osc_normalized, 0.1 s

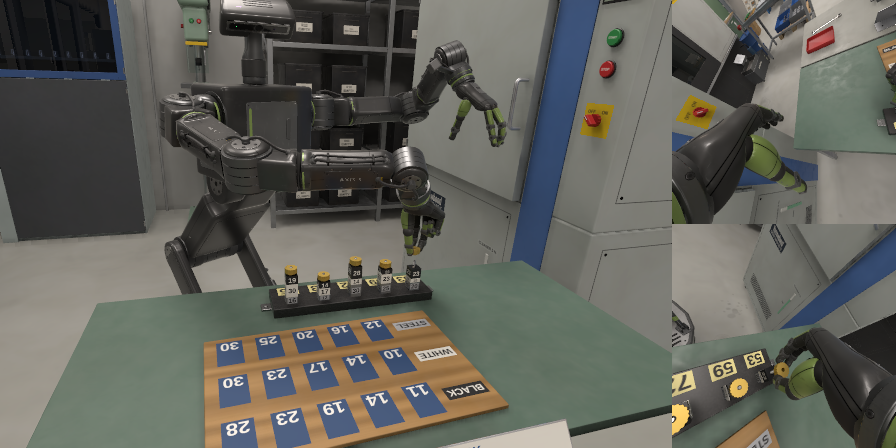R 534 52 124, 0 0 -100, -20 98 0, 18, tips 15 31 124, 23 62 125, 6 65 125, -10 43 56, -22 42 51. L 501 331 335, 0 0 -100, -100 0 0, 96, tips 15 12 123, 21 -106 124, 4 -106 125, -13 -107 122, -28 -104 102. Base. Camera 994 -674 480, -65 68 -34, 71 70 3

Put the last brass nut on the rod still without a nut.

[-0.001, 0.006, -0.005, 0.000, 0.000, 0.000, 0.95, 0.000, 0.000, 0.000, 0.000, 0.000, 0.000, 0.000, 0.000, 0.000, 0.000, 0.000, 0.000, 0.000, 0.000, 0.000, 0.000, 0.000, 0.000, 0.000, 0.000, 0.000, -1.00, 0.000, 0.000, 0.000, 0.000, 0.000, 0.000, 0.000, 0.000, 0.000, 0.000, 0.000, 0.000, 0.000, 0.000, 0.000, 0.000, 0.000, 0.000]
